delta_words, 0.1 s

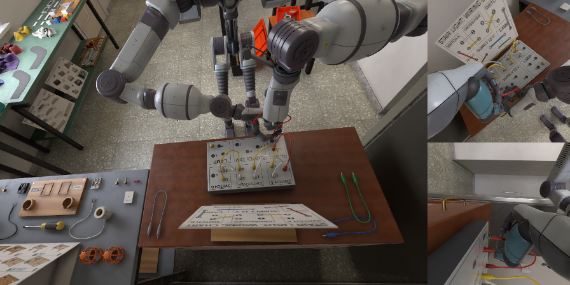R 137 706 401, 46 50 -73, 88 -16 45, 0, tips 22 42 133, 27 67 135, 9 56 78. L 106 543 411, 7 87 49, 13 -49 86, 0, tips 24 -48 134, 29 -65 136, 9 -56 79. Base. Camera 799, -14 86 49, 99 16 0

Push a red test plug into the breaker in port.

R right 1 down 4 away 1 open 1t504516493i504484491m500500500 L right 0t501490495i501508495m500500500 B500500500
